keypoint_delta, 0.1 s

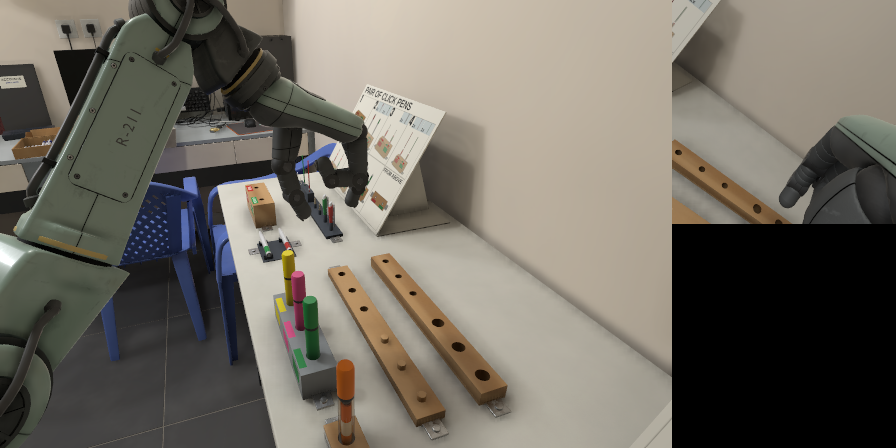R -15 212 482, 8 100 3, 94 -8 32, 28, tips 19 24 149, 20 88 149, 8 53 89, -13 48 80. Camera 450, -1 45 89, 100 2 0

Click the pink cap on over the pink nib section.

done
